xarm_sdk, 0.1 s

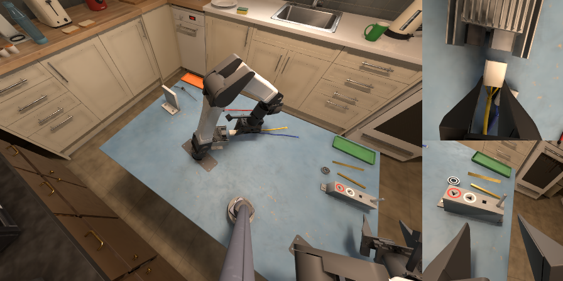R 276 -330 919, 87 19 -46, 43 -75 50, 75. L 271 247 832, -21 17 -96, 66 75 -1, 29. Camera -112 48 1430, 37 36 -86, 70 -71 0
right.set_servo_cartesian([275.5, -330.3, 918.5, 133.0, -47.4, 68.1])
right.set_gripper_position(850)
left.set_servo_cartesian([271.3, 247.2, 831.9, -179.2, -15.4, 138.5])
left.set_gripper_position(328)

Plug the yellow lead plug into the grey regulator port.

left.set_servo_cartesian([266.8, 249.2, 827.6, -179.0, -16.0, 138.4])
left.set_gripper_position(215)
